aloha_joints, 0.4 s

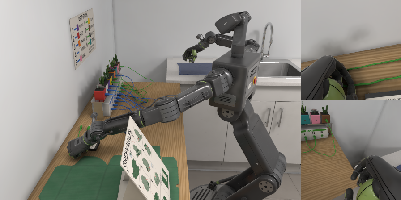R joints 70 86 -52 127 79 -66 68, 433 -297 196, 11 41 -91, 96 -27 0, 9, tips 17 30 106, 18 64 108, 7 44 74, -10 40 66, -21 39 60. L joints 70 77 -92 48 125 -32 3, 502 676 0, 28 -32 -90, -75 -66 0, 0, tips 18 -38 107, 19 -51 109, 7 -45 63, -10 -43 56, -22 -42 51. Torso joints 433. Base. Camera -369 1417 764, 49 -77 -41, -84 -54 -1
[1.228, 1.338, -1.599, 0.844, 2.190, -0.554, 0.058, 0.00, 0.018, -0.038, 0.107, 0.019, -0.051, 0.109, 0.007, -0.045, 0.063, -0.010, -0.043, 0.056, -0.022, -0.042, 0.051, 1.214, 1.497, -0.914, 2.209, 1.373, -1.153, 1.182, 0.10, 0.017, 0.030, 0.106, 0.018, 0.064, 0.108, 0.007, 0.044, 0.074, -0.010, 0.040, 0.066, -0.021, 0.039, 0.060, 0.433, 0.000, 0.000, 0.000]

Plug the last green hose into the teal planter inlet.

[1.225, 1.336, -1.597, 0.839, 2.194, -0.555, 0.053, 0.09, 0.018, -0.030, 0.108, 0.018, -0.064, 0.108, 0.007, -0.044, 0.070, -0.010, -0.041, 0.062, -0.022, -0.040, 0.057, 1.214, 1.497, -0.914, 2.209, 1.373, -1.153, 1.182, 0.10, 0.017, 0.030, 0.106, 0.018, 0.064, 0.108, 0.007, 0.044, 0.074, -0.010, 0.041, 0.065, -0.021, 0.039, 0.060, 0.433, 0.000, 0.000, 0.000]
